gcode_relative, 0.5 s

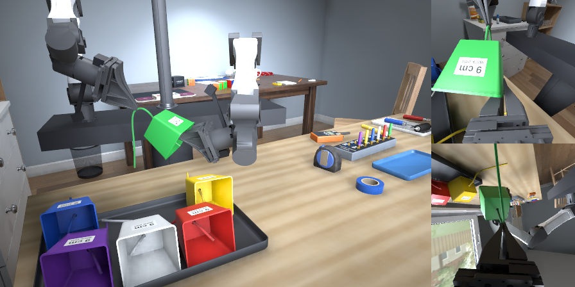R 391 -138 210, 24 88 -42, -91 35 22, 2. L 406 -30 127, -47 -83 -31, -88 44 15, 1. Camera 1145 -143 364, -90 26 -34, 29 96 -3

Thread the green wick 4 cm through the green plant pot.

T1 G91 G1 X-0.1 Y3.1 Z-5.4 A0.0 B0.4 C0.7 S0.0
T2 G91 G1 X0.0 Y0.0 Z0.0 A0.0 B0.0 C0.0 S0.0
